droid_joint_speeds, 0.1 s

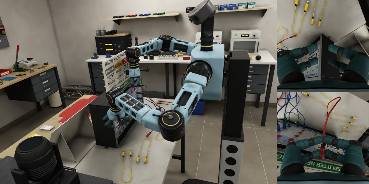R joints 106 7 -96 81 106 -88 -38, 456 42 1139, 0 0 -100, -35 94 0, 0, tips 19 -6 110, 19 7 109, -19 10 108, -19 -11 108. L joints 17 66 -14 112 -102 81 68, 471 315 1037, 26 -29 -92, 74 67 0, 21, tips 19 18 109, 19 -19 109, -19 -19 109, -19 19 109. Torso joints 804. Base. Camera -21 1137 1607, 36 -85 -38, -93 -36 -8

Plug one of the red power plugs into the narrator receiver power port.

[-0.19, 0.59, -0.23, 0.74, -0.28, 0.31, 0.29, 1.00, 0.000, 0.000, 0.000, 0.000, 0.000, 0.000, 0.000, 0.000, 0.000, 0.000, 0.000, 0.000, 0.01, 0.00, -0.01, 0.00, 0.00, 0.00, 0.01, 0.81, 0.000, 0.000, 0.000, 0.000, 0.000, 0.000, 0.000, 0.000, 0.000, 0.000, 0.000, 0.000, 0.000, 0.000, 0.000, 0.00]
